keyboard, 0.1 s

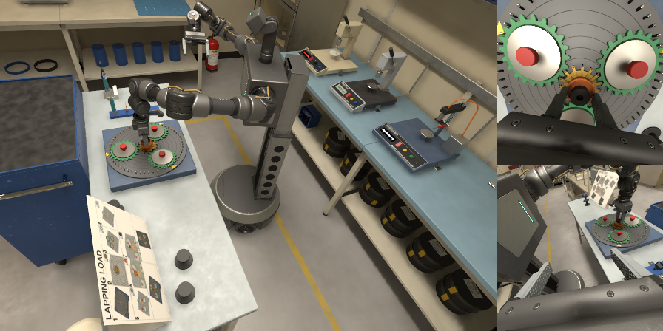R -177 764 1434, 17 48 -86, -97 -4 -22, 110. L -362 986 970, 0 100 0, 29 0 -96, 45. Base. Camera 1093, 11 75 65, 99 -14 0

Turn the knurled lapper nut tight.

L> x40
